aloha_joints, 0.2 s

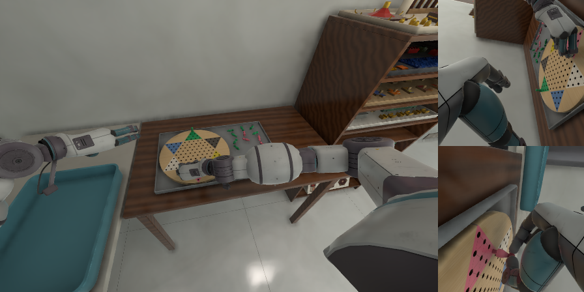R joints 65 54 -77 117 -1 -30 -9, 676 -109 62, 85 -8 -51, 6 100 -5, 0, tips 24 43 133, 27 70 136, 9 56 79. L joints 63 52 -42 115 80 -40 -67, 730 113 266, 72 -24 -66, 12 97 -22, 119, tips 21 14 152, 30 -130 154, 6 -130 154. Torso joints 481. Base. Camera 187 -35 684, 62 -30 -72, -44 -90 0
[1.098, 0.899, -0.739, 1.999, 1.392, -0.693, -1.170, 1.00, 0.021, 0.014, 0.152, 0.030, -0.130, 0.154, 0.006, -0.130, 0.154, 1.135, 0.945, -1.343, 2.049, -0.026, -0.516, -0.154, 0.00, 0.024, 0.043, 0.133, 0.027, 0.070, 0.136, 0.009, 0.056, 0.079, 0.481, 0.000, 0.000, 0.000]

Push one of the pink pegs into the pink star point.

[1.098, 0.899, -0.739, 1.999, 1.392, -0.693, -1.170, 1.00, 0.021, 0.013, 0.152, 0.030, -0.130, 0.154, 0.006, -0.130, 0.154, 1.133, 0.944, -1.342, 2.046, -0.028, -0.513, -0.154, 0.00, 0.025, 0.048, 0.131, 0.028, 0.065, 0.133, 0.009, 0.056, 0.079, 0.481, 0.000, 0.000, 0.000]
